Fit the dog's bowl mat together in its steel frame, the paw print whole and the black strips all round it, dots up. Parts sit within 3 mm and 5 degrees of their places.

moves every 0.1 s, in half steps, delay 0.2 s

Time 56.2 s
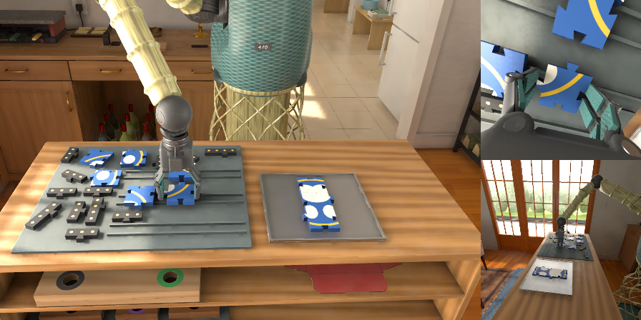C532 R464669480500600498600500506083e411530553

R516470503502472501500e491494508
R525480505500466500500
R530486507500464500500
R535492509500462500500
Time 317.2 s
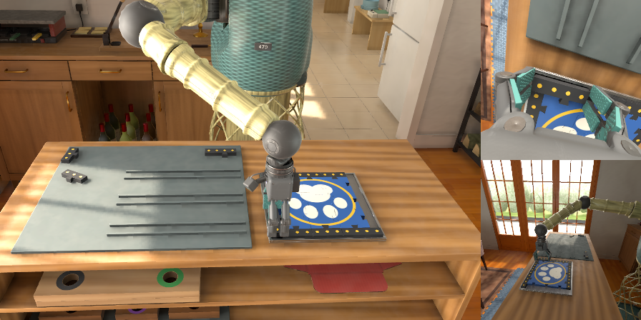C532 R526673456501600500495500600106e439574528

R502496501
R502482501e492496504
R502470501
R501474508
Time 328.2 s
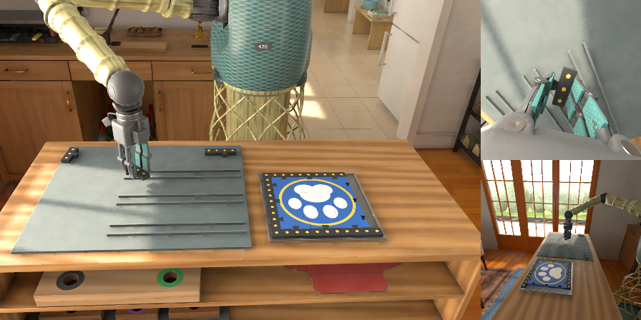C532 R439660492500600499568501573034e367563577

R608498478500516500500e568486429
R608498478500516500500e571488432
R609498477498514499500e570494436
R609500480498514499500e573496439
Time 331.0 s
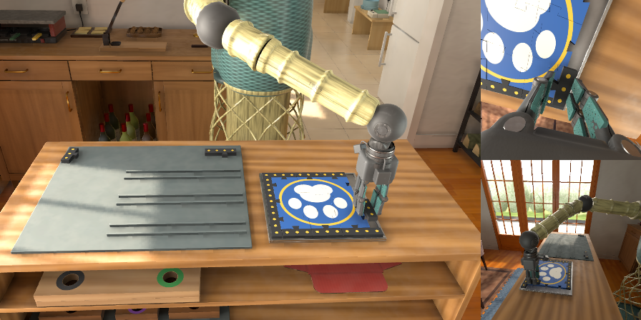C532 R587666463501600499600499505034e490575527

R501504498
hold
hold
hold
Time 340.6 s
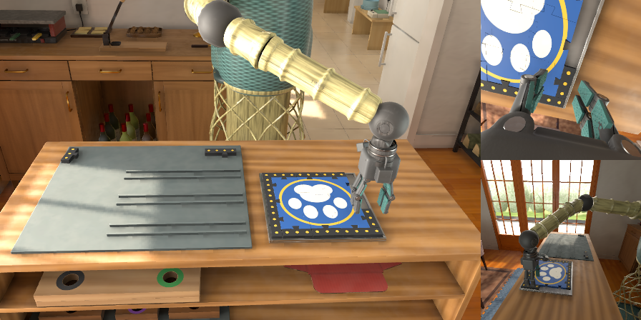C532 R584663464501600498600499499071e484570526

R402494532503522500500e400464504
R395500534502522501500e399466508
R395500534502522501500e400468512
R396500535503522500500e405470516
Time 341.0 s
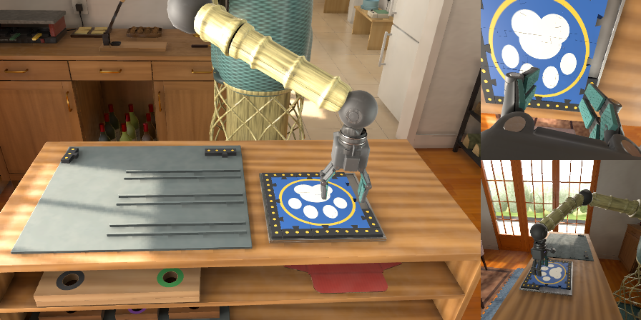C532 R564660470501600498599499483082e462561527

R398498534503520500500e407472520
R394502536502520501500e406474525
R396500533502522501500e409476527
R398500534502522501500e408480532
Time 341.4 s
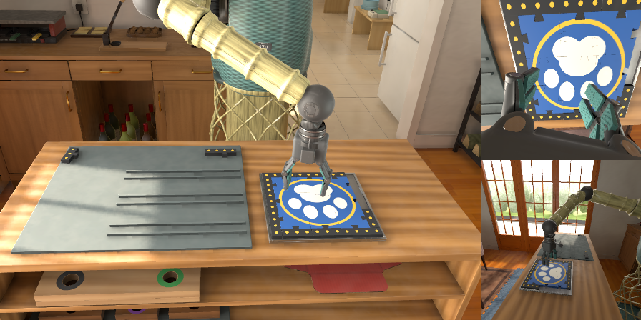C532 R541660477501600498595499468083e441554532

R396500533502522501500e411482534
R398500534502522501500e415480538
R398500534502520501500e414484542
R398500534502520501500e414488545
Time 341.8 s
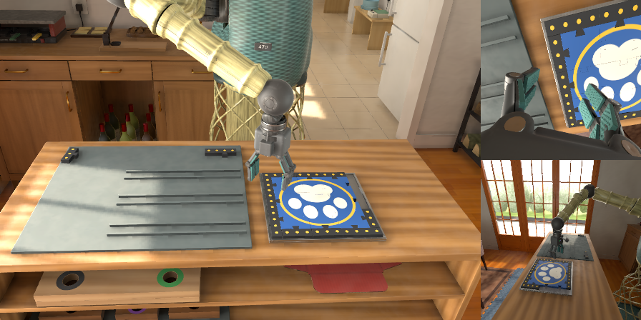C532 R518660485501600498588499452082e421549539

R398500534502522501500e417488548
R399498532502522501500e416490552
R398500534502522501500e419494555
R398500534502520501500e421494559
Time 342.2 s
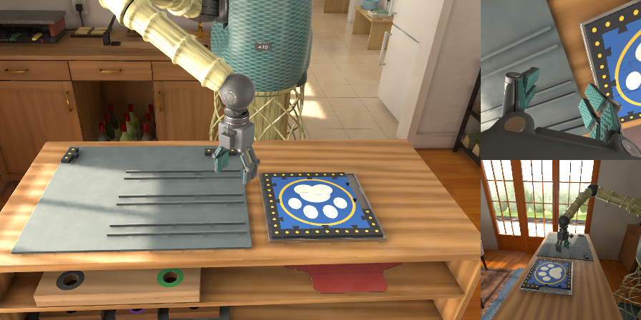C532 R495660492501600498579499439082e402547550

R399500532500520500500e423498563
R399500532500522500500e423502566
R398500534502522501500e426504568
R398498534502520501500e428506573
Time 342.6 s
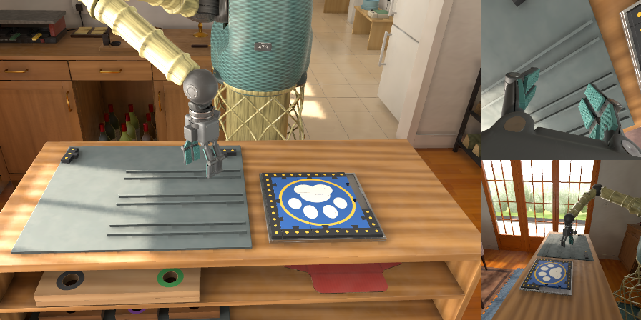C532 R473660499501600498568498427083e384547564

R401500534502520501500e431512575
R399500532502522501500e434514578
R399500535502522501500e436518582
R399498532500522503500e439520584
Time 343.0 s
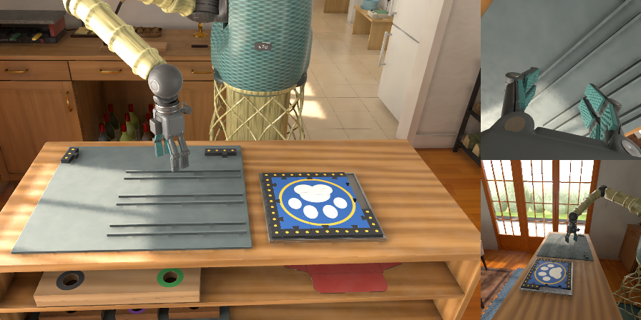C532 R450661507501600499555498417082e368549582

R399500532500520503500e442524587
R399500532500520500500e445528590
R399500532500522500500e449532591
R401500534502522501500e455538590
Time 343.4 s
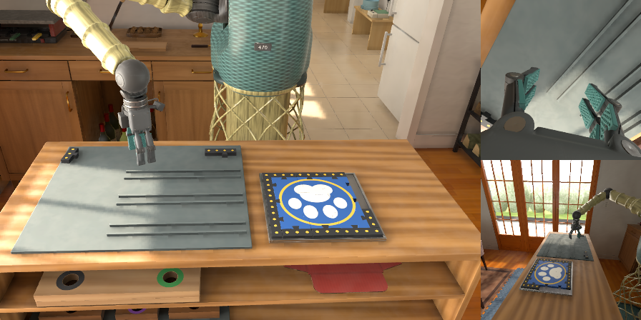C532 R427661514500600498541498409083e354555602

R401500534502522501500e459544591
R400498531500520503500e463548590
R404498529500520503500e471550580
R410500529502522501500e475554579
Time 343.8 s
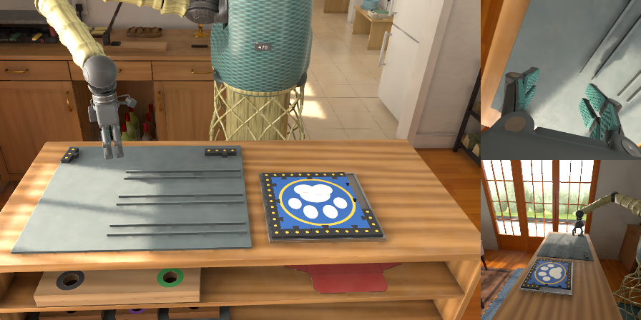C532 R404661522501600498525498403082e345565622

R417502527502522501500
R425506523500522503500
R438514518500520503500
R447518516500520503500
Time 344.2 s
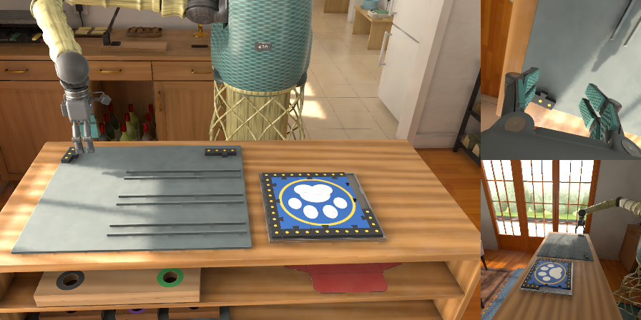C532 R385661528501600499509499400083e340577638

R460520513500518503500
R471520509500514500500
R481516507500510500500
R489512504
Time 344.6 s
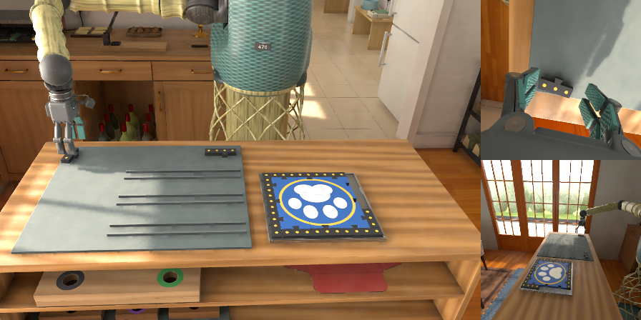C532 R374666531500600499495499400082e339583645

R493506502
R497502500
hold
hold
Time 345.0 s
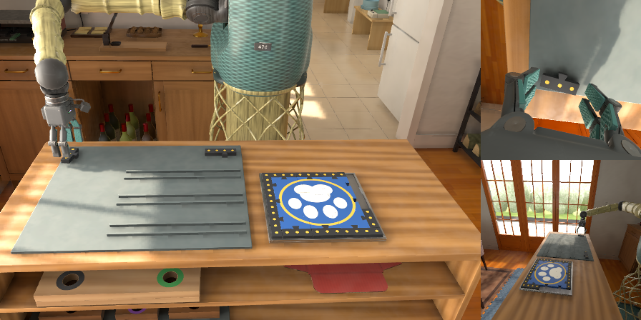C532 R371668532500600499492499400083e339584646

hold
hold
hold
R504498501
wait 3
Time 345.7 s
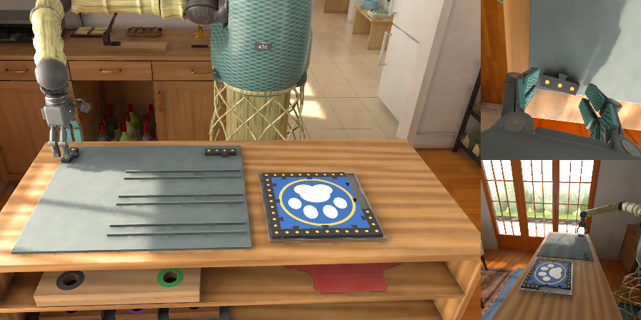C532 R371668532500600499492499400083e339584646

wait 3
R500504503
R500510503
R500516503
R500516503
R502514501
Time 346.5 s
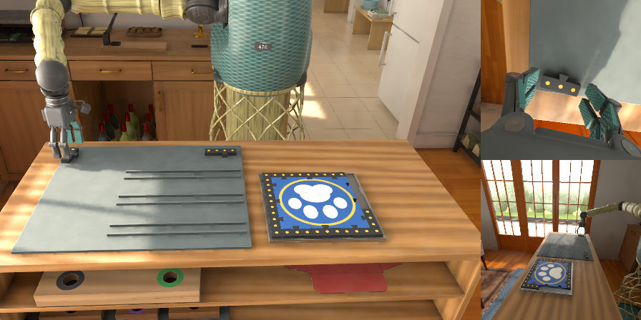C532 R371671533500600499492499400082e339584646

R501510498
R501506498
hold
hold
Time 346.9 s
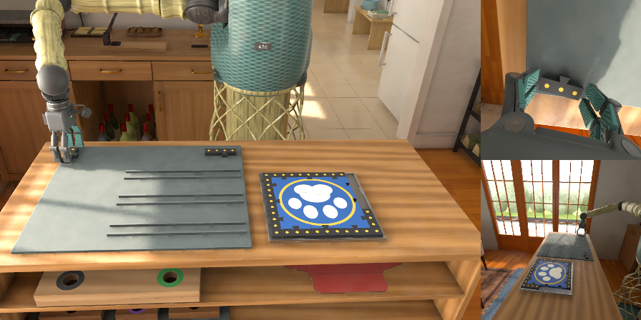C532 R371673533500600499492499400083e339584645

R502498501500500500482
hold
hold
hold
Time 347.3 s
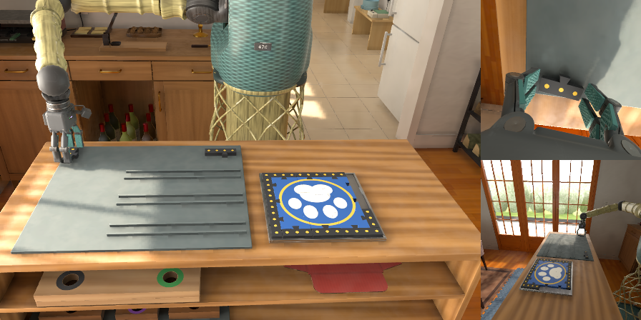C532 R371673533500600499492499400074e339584645

hold
hold
R502490501
R502478501500500500490
R504464498500498500500
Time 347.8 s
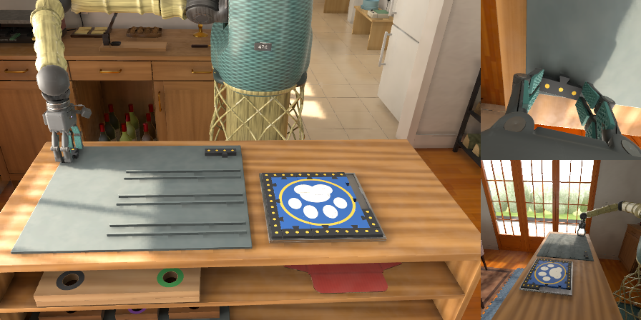C532 R371673533500600499492499400071e339584645

R510456498500494500500
R525460495500482500500
R543466489500472500500
R565476485502466501500
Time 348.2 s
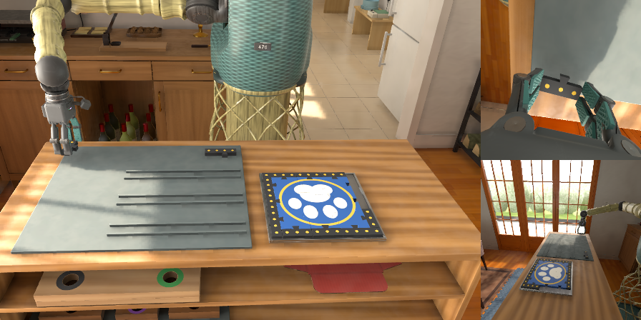C532 R373664532500600498499498400071e339584646

R584484482500464500500
R592490481500464500500
R593496480501464498500
R595498478501462498500e520450427
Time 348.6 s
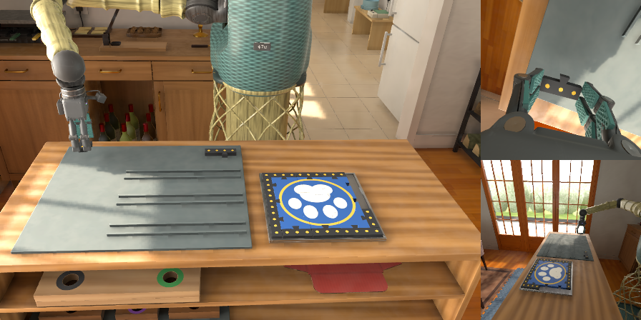C532 R390661528500600499525499403070e341573634

R594500475498462499500
R595500478498462499500
R592500478498464499500
R593498477500464497500e537466419
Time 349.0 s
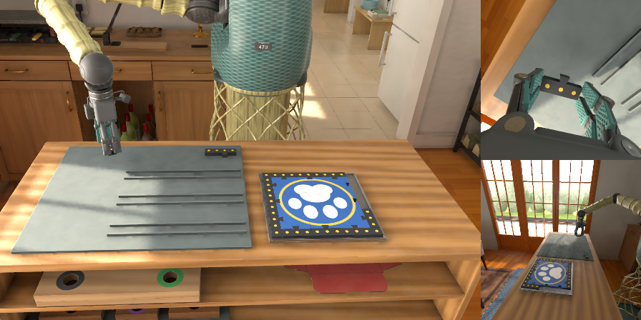C532 R411661523500600499552499414070e347561617

R596496477500462497500e540472419
R595498478498464499500e545472420
R595500478498464499500e550470419
R593498477498462499500e553474422
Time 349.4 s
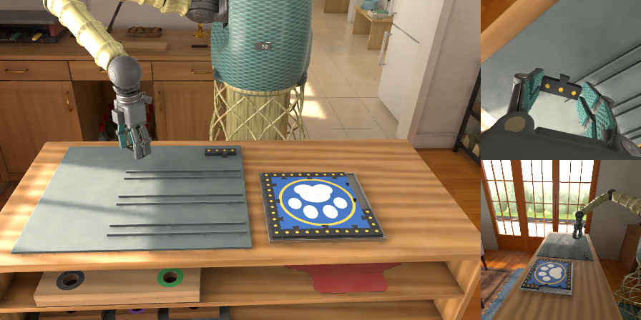C532 R431661518500600499574499432070e356553598

R593498477500462500500e555478423
R593498477500464500500e556484424
R592500478500464500500e555488429
R593498477500462497500e558492431
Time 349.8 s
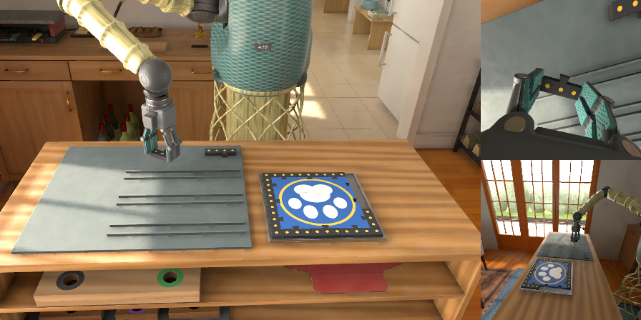C532 R452661513500600499590500456070e369548581

R593498477500464497500e561492434
R595498478498464499500e566492435
R593498477498462499500e569496438
R592500478500462500500e570500439
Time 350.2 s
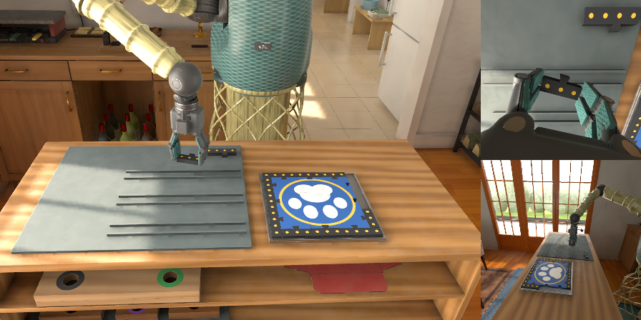C532 R473660508500600499599499483070e383546565

R593500477500464500500e570502442
R593498477498464499500e569506446
R593500477498462499500e568506450
R595498478498462499500e573506452
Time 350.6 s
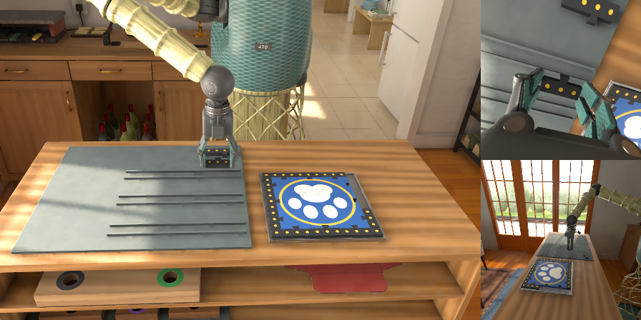C532 R494660503500600499599500511070e399546552

R593500480498464499500e576510454
R593500477498464499500e576512457
R593500477500462500500e573516460
R593498477500462500500e576516463
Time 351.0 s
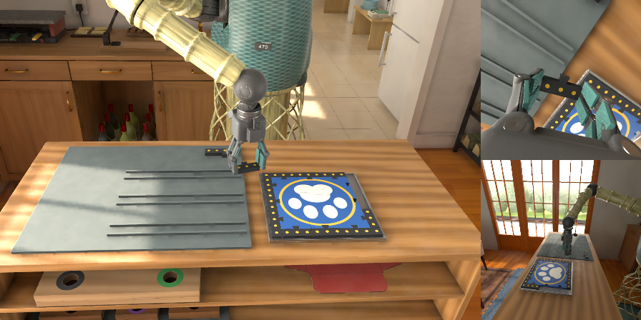C532 R514660499501600499592500539070e416548542

R592498478498464499500e575516467
R595500478498464499500e577520468
R595500478498464499500e577520471
R592500478498464499500e579518475
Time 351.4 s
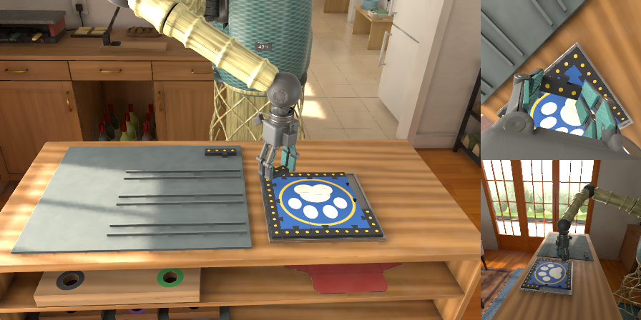C532 R535660493500600499577500564070e433552534

R592498478498462499500e579522478
R595498478498462499500e581528479
R593500477498464499500e581526482
R589500479498462499500e581526485
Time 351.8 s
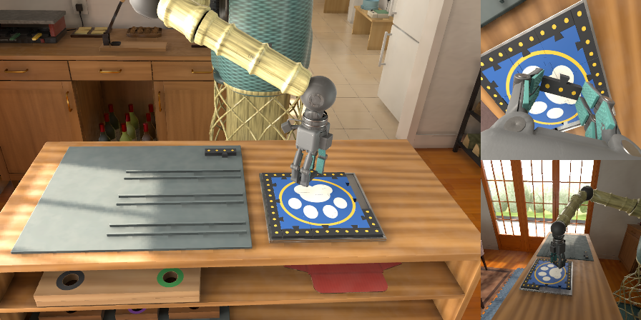C532 R556660489501600499556500583070e451558529

R585500480498462499500e578528488
R575502483498464499500e567528492
R568508485498464499500e562526495
R557518485497464500500e558526497
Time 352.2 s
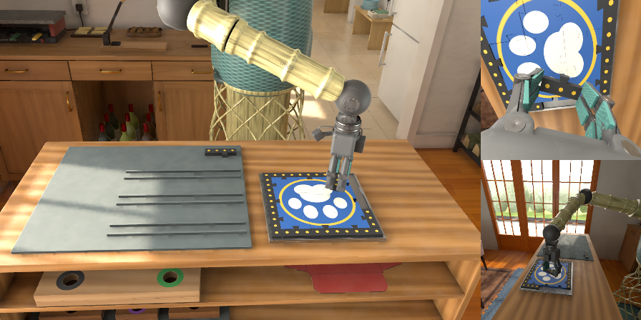C532 R574660484501600500530500595070e468564526

R549524489497464500500e544532498
R538526493500468500500
R528524492500474500500
R520522496498484499500
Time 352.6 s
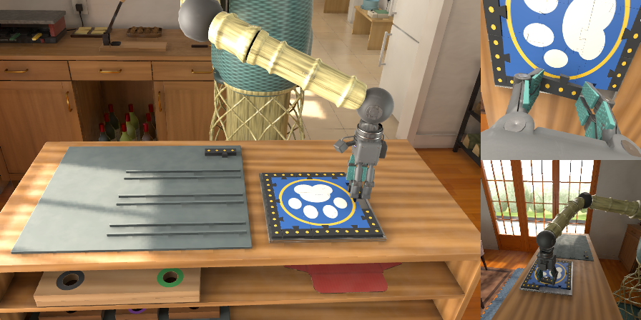C532 R585665482501600499504501600070e479570526

R513516498498494499500
R506508500
hold
R500500500500500500500
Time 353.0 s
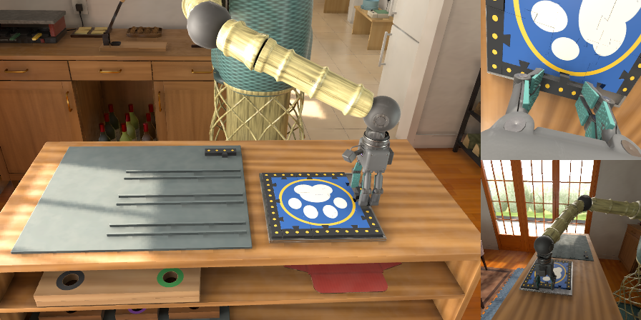C532 R588669481501600499496501600070e483573526

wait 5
R498500499
hold
hold
hold
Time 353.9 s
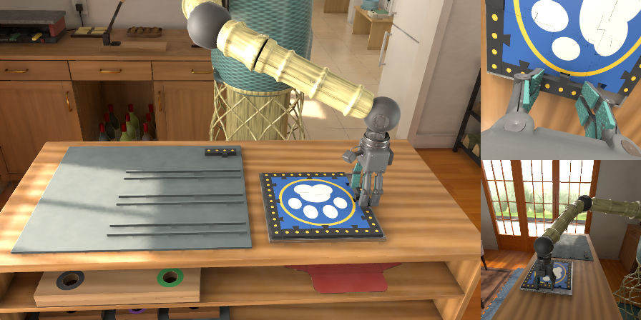C532 R588669480501600499496501600070e483573526

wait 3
R500502503
R499504504500500497500
hold
R499504502
R502506501
R502506501
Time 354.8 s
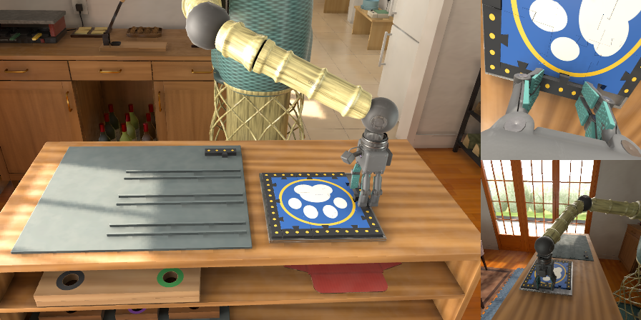C532 R588669481502600499496501600070e482574526

R500506500
R500508500
hold
R499506502
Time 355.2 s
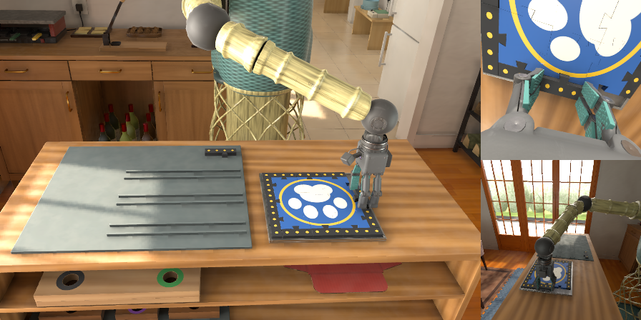C532 R588671481502600499496501600070e482574526

R499506502
R499508502
hold
hold
hold
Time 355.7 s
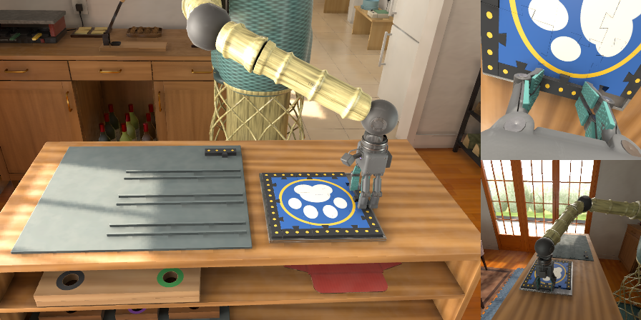C532 R588671481502600498496502600070e482574526

R499504502
R499500502501500498512
hold
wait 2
R502498501
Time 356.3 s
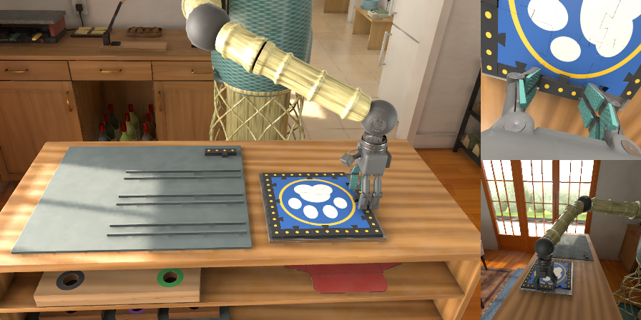C532 R588671481502600499496501600082e482574526

R502490501e497498500
R500482500e498498499
R496482499500500503500
R494490500
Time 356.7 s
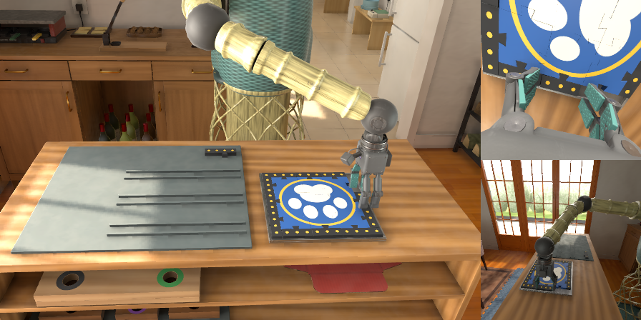C532 R588669481503600499496501600082e481574526

hold
hold
R500498500500500500460
R500498500500500500460
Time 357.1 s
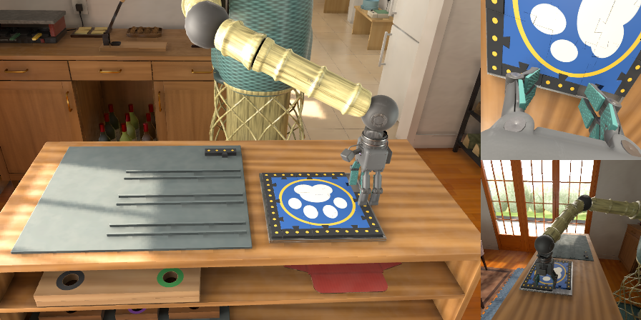C532 R587668481501600499496501600082e481573526

R500500500500500500460
R500500500500500500460
R500500500500500500470
hold
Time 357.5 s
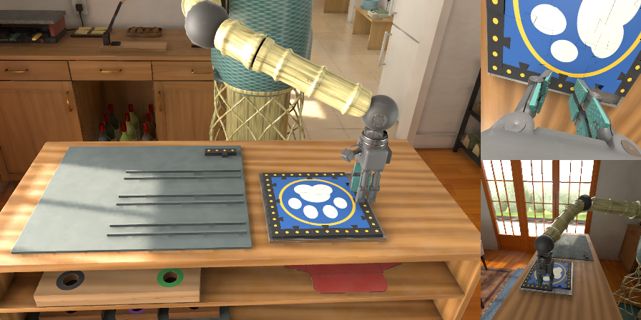C532 R587668481501600499496501600028e481573526

hold
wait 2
R500504500
R499508502
R499510502
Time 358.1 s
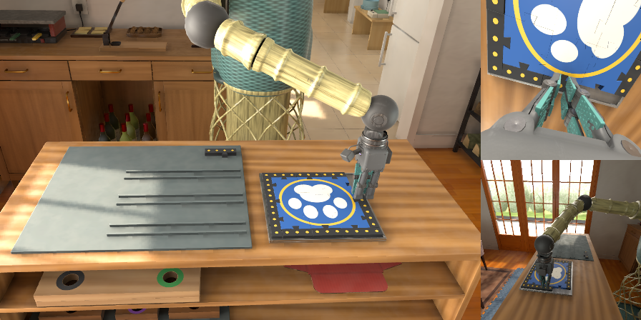C532 R587668481501600499496501600013e481573526

R500512500
R500516500
R500516500
R500512500
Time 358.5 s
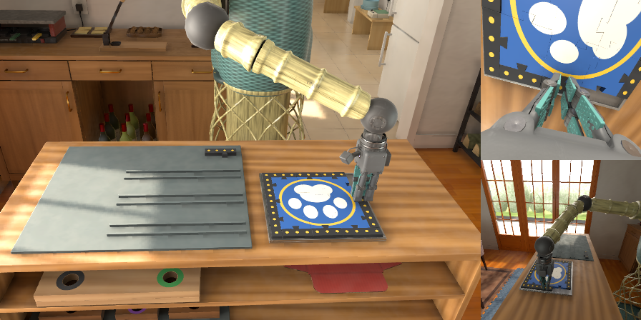C532 R587670481501600499496501600013e482574525

R500512500
hold
hold
R500506500
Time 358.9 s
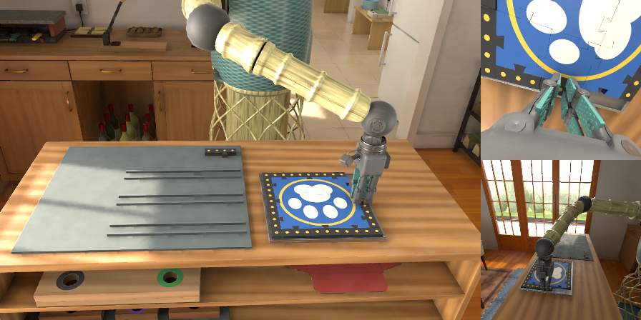C532 R587672481501600499496501600013e482575526

R500500500500500500540e496506499
R500490500500500500540
R500478500500498500540
R497466500498498499540
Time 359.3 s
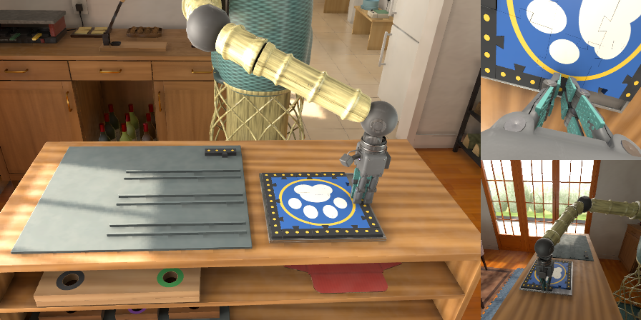C532 R587671481501600499496501600027e482575525

R492460506500494500540
R477462515500484500540e469478500
R459468523500474500529
R438480536501470498500
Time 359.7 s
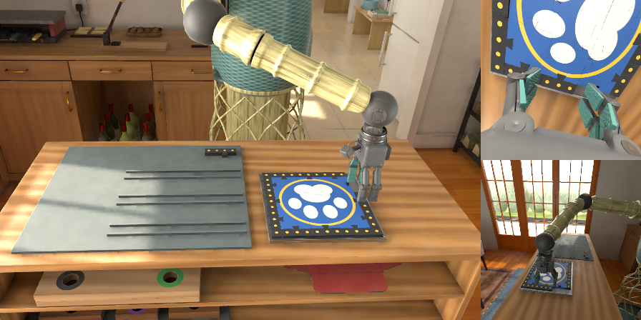C532 R585663482501600499490501599102e478569526

R423486547500466500500e414480503
R413494552502466501500
R411500555502466501500
R411500555502464501500e407488513
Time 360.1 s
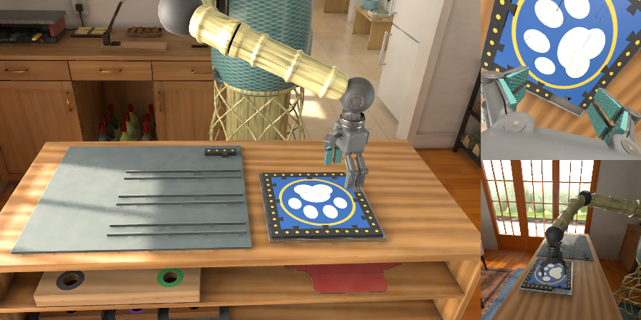C532 R569660492501600498466502594109e460564527

R410500557502464501500e404490518
R408502556502466501500e408488522
R411500555502466501500e408490524
R414500555502464501500e411494527
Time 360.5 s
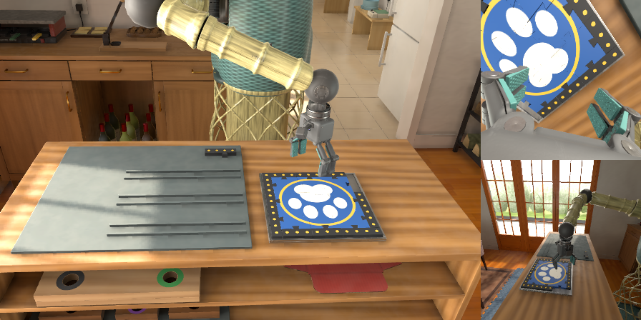C532 R549660504501600498442502581109e439561531

R411500555502464501500e413492531
R408502556502466501500e412494536
R408500556502466501500e411496540
R411500555503464503500e414498542
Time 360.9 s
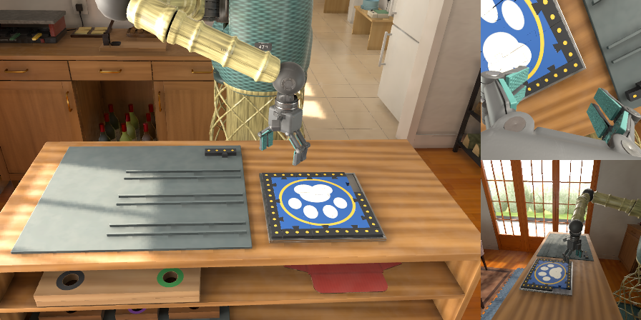C532 R530660516501600498422502563109e419559537

R412500554503464503500e413496547
R416502552502466501500e419496549
R420502550502466501500e423498550
R427504546502466501500e430504548
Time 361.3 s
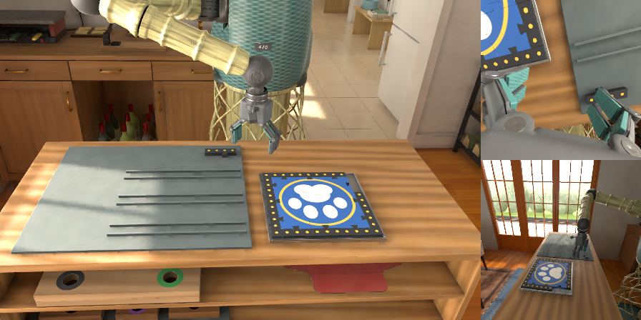C532 R511660528501600498408502540109e400558548

R434510541502466501500e438506545
R445518534502464501500e453510536
R455526528500466503500e464514527
R465530523499472502500
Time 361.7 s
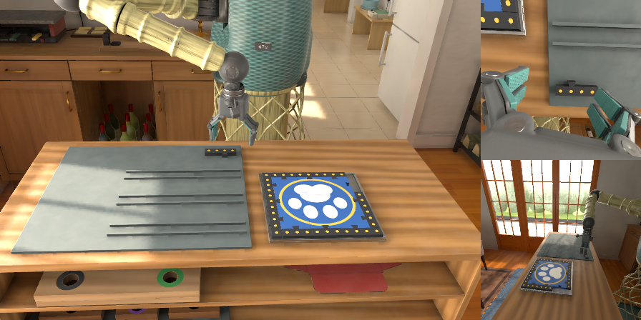C532 R496663537501600499401501514109e386560558

R474530518500476500500
R482524511502484501500
R489516507
R495510503
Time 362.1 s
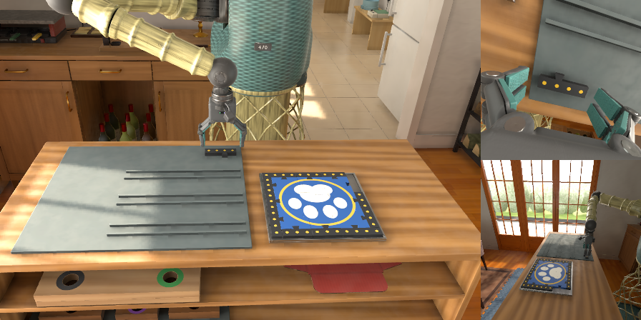C532 R490669541501600499400501496109e381563561

R499504502500500500500
hold
hold
hold
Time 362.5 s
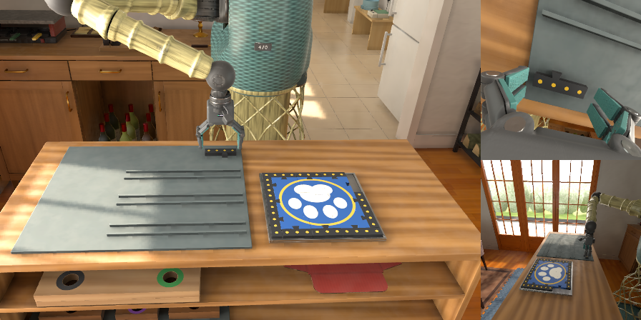C532 R489670541500600499400500495109e381563561

hold
R502500501
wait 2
R503502500
R503504500
R502508501
R502512501499498502500e498512496
